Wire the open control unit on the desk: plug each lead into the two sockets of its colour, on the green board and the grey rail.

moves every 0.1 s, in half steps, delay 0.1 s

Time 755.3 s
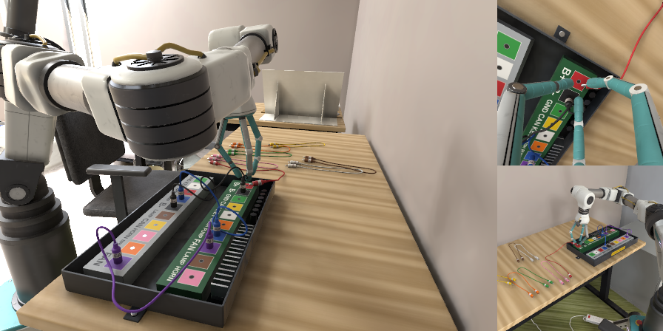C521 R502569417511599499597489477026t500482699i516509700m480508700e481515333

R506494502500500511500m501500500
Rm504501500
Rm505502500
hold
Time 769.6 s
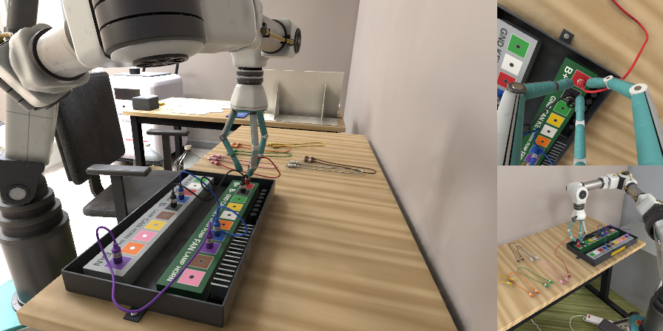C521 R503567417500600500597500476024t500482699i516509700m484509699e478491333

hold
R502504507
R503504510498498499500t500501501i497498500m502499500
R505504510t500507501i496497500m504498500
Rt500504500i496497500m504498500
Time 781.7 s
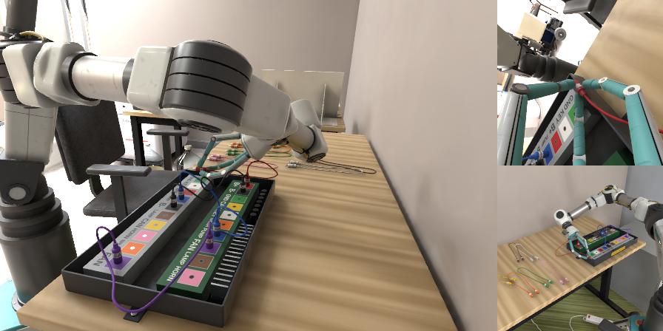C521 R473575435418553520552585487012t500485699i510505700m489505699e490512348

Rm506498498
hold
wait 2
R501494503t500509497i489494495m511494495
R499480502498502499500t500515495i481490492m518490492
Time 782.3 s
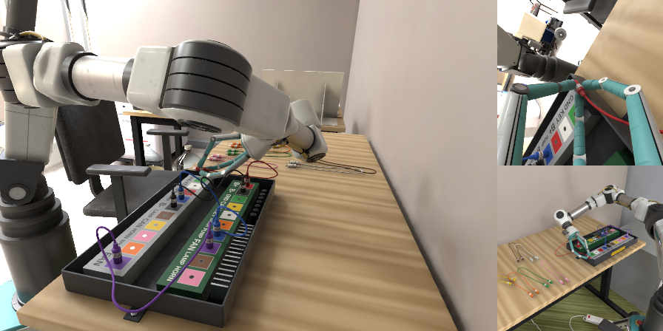C521 R473575435418553520552585487011t500486699i509504699m490505699e490512348

R499454497493502495500t500517494i479488490m521488490e488472479
R496430492482506490500e483454471
R493404483467510478500e476438464
R488392473454518469500e470428460
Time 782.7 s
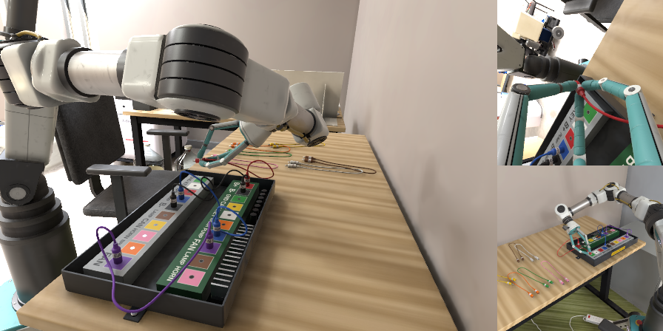C521 R473566434421558519555581481008t500489698i508504699m490504699e489508346

R485396465440526458500e464416462
R480416459433532449500e464414470
R479446457430540440500e466420477
R477472456432546434500e470426489
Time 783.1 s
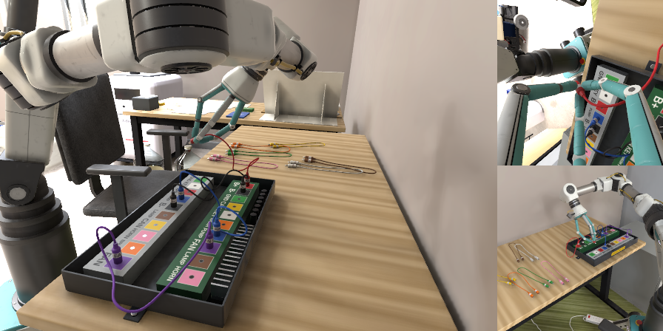C521 R471550426442582504567550445008t500489698i508504699m490504699e484493341

R478490459436550429500e475428500
R478500459441550426500e479424512
R477516456451548428500e487444519
R479534457460546431500e497464520
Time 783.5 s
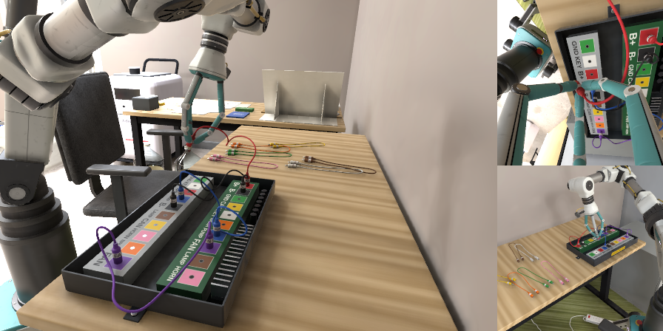C521 R470549416481596480555494417008t500489698i508504699m490504698e480479342

R484556461473536444500
R488572466481526457500
R493576478488516475500
R494568487494510487500
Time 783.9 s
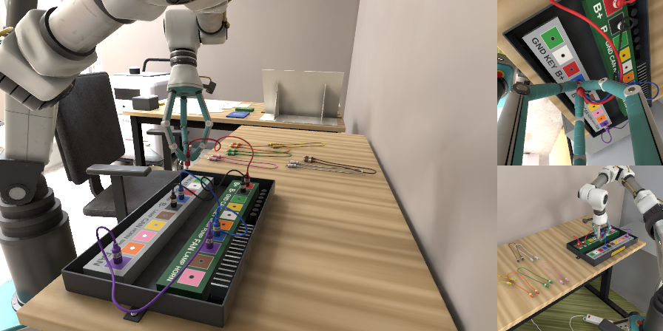C521 R469559408508593465530464411008t500489698i508504699m490504698e481474348

R497552497498504495500
R500534500
R499518502
hold
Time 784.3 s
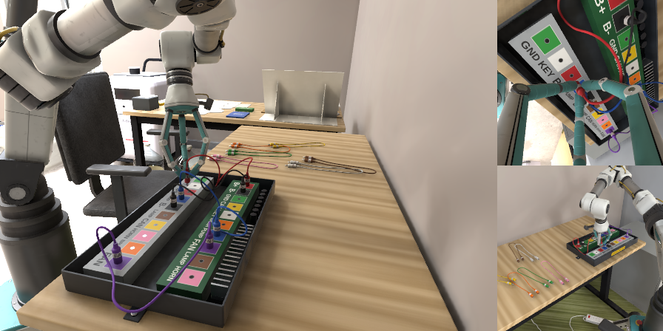C521 R468567406511592463526462411008t500489698i508504699m490504698e484476352

hold
hold
R501512503503498497500
R503522503507496492500e490500486
R501524503e494504487
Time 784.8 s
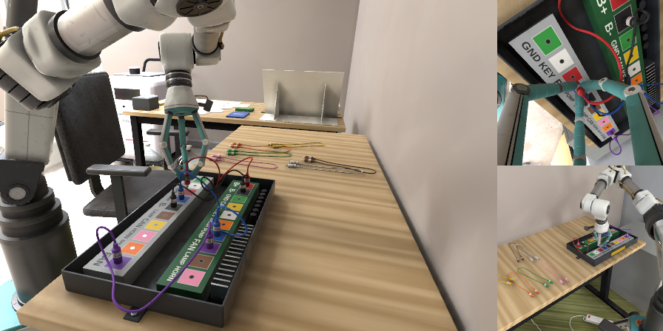C521 R468568406512593464526462411008t500489698i508504699m490504698e485476352

R501520504e496504492
R499516502
R500512500
R504508501
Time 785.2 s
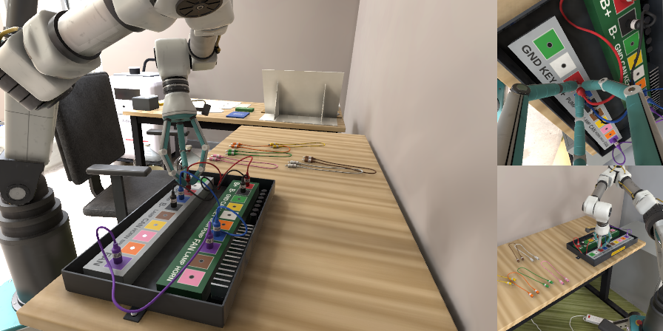C521 R468571406515593466526463411008t500489698i508504698m490505698e485477352

R505506504
R504506508
R501506509
R498506506
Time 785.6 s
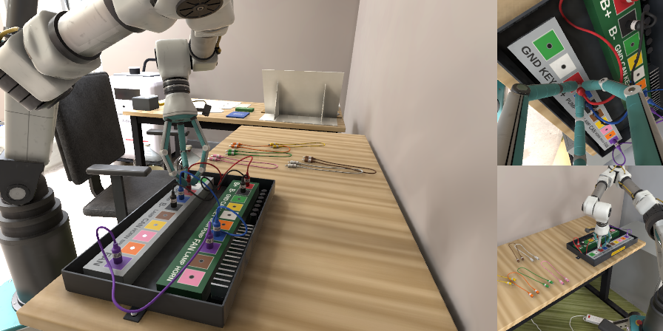C521 R469572407515593466526464411008t500489698i508504699m491505698e485477352

R495506502
R496508499
R501508496
R504510499500500500500
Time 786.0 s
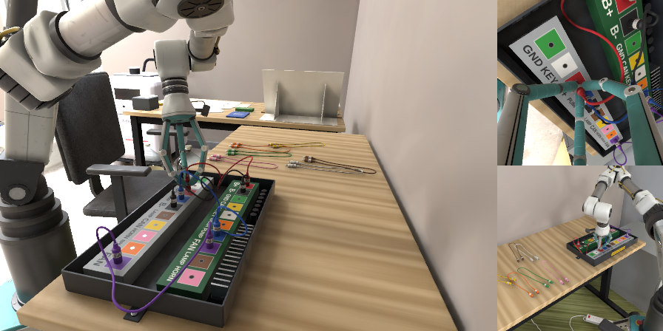C521 R468572407515593466526463411008t500489698i508504698m491505698e485477353

R503510503
R502510505
hold
hold
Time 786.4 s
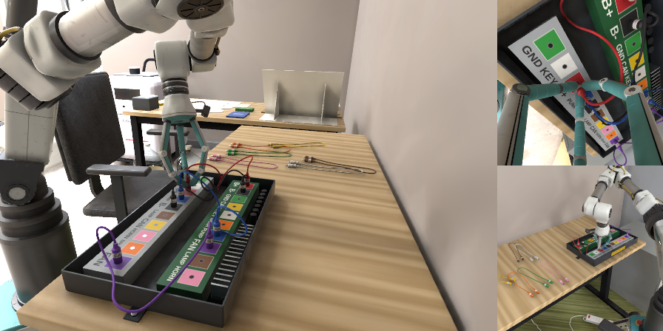C521 R468572407515593466526463411008t500490697i508505698m491505698e485477353

R501508503
R501510504
R501512503
R502512501
R504512501
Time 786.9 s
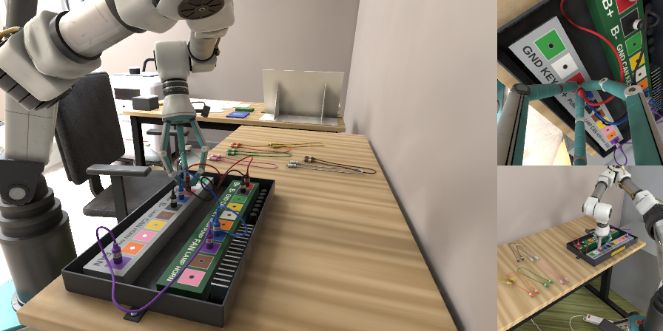C521 R468572407515593466526463411007t500490697i508505698m491505698e486477353

R504512501
R503516503
R501520503
R501518503
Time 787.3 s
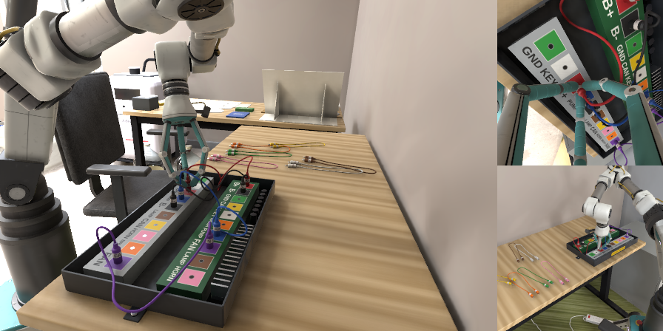C521 R468573407515593466526463411007t500490697i508505698m491506698e486478353

hold
hold
R501514503
R501516503
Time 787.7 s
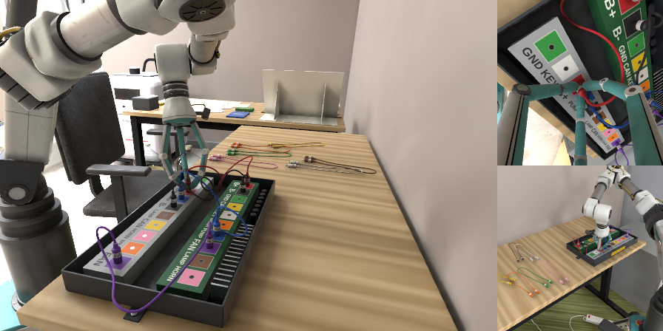C521 R468574407515593466526463411007t500491697i508505698m491506698e486478354

R501518503
R501514503t500511496i479487491m520487491
R502506501t500506499i485491494m515490494
R502498501t500497501i497497498m503496498
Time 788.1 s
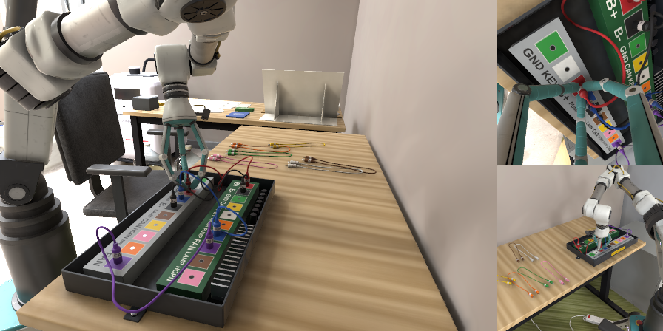C521 R468574407515593466526463411007t500493696i509506699m491508698e486478354

R502496501t500491503i505502501m495501501
R501494503t500491503i507503501m495502501
R501488503t500493502i507504501m495502501
R501478504t500498500i503502500m498501500e486486485
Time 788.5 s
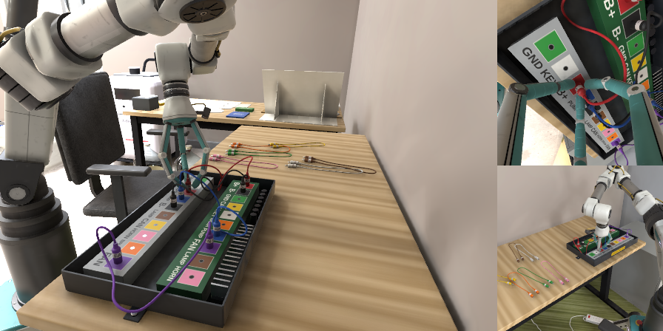C521 R468573407515593466526464411020t500483700i514508699m486508699e486478353

R503458510501498504500e480482478
R508438520503494510500t500501500i499500500e475480468
R517430542508486520500
R526434564514476532500
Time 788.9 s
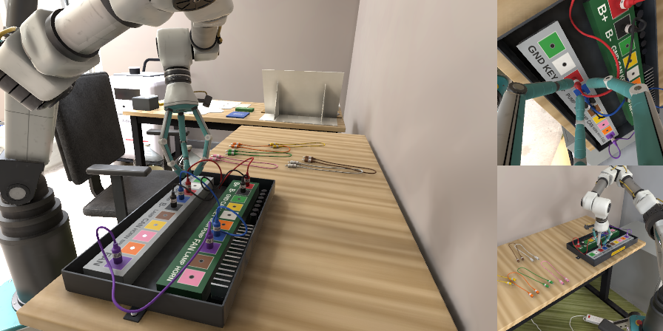C521 R469564409512594468529466411022t500482699i515509699m485509699e484475351

R538456592522466546500
R545482613529458557500
R553508628536452559500e534546531
R558522639545448560500
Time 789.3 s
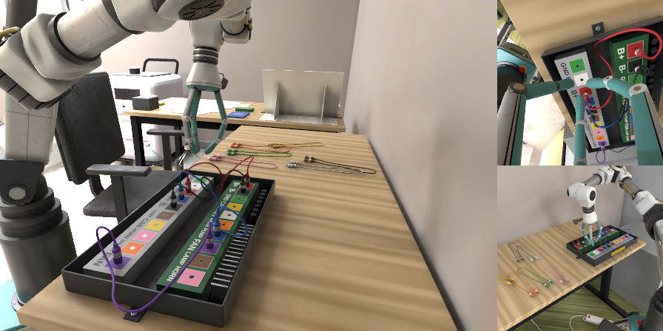C521 R474557427489598482555491417022t500483700i515509700m485509699e485477352

R557530641552448558500
R557536641557450556500
R553544635561454551500
R549550625558460546500e534594567
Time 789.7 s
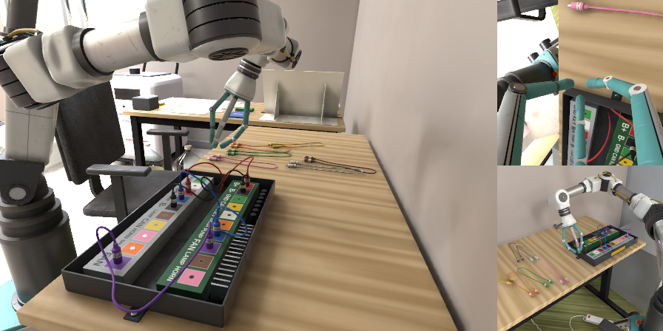C521 R482561453456590503573538442022t500483700i515509700m485509699e494490363

R540554605553468537500e525588562
R532554585543476528500e517576555
R519546560532484518500
R513534536520490509500
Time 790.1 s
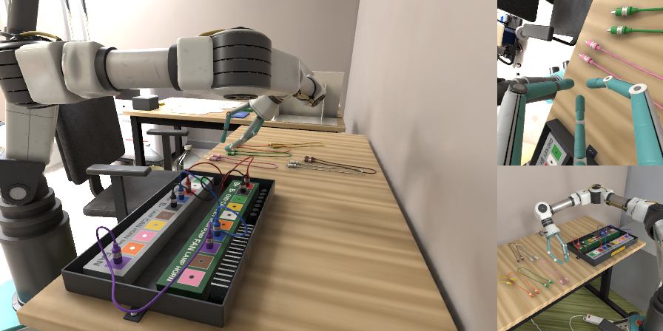C521 R487569472435574518569567473022t500483700i515509700m485509699e499506377

R506520519
hold
hold
R499504502500500500500
hold
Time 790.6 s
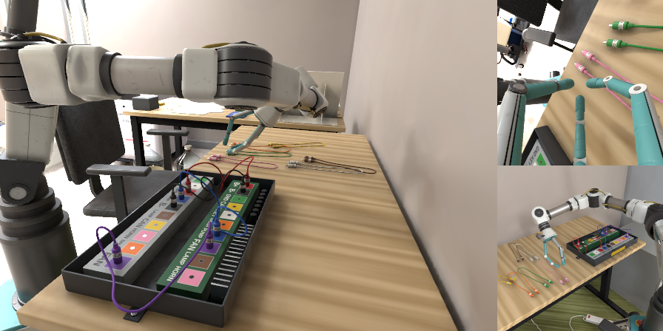C521 R488572476432571521568571480022t500483700i515509700m485509699e500511381

hold
R495508507
R488512511
R472520520
R461526527
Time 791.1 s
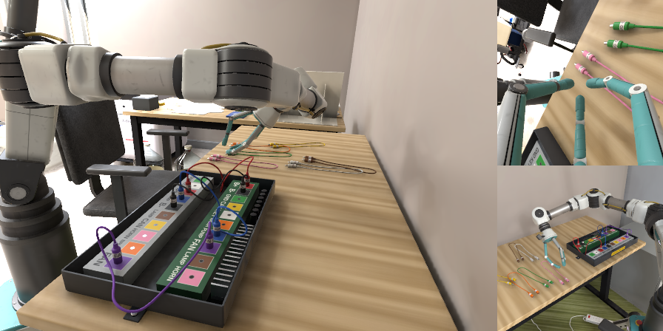C521 R487572476432571521568571480022t500483700i515509700m485509699e500512381

R453534532
R453538532499498502500
R459540526
R471536517e499508502
